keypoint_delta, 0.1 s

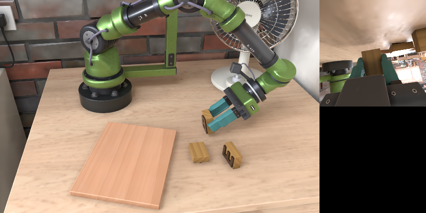R 143 491 668, -79 59 -16, 20 0 -98, 39. Camera 538, 0 56 83, 100 -1 0

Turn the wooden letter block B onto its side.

R513522503482465486478465506
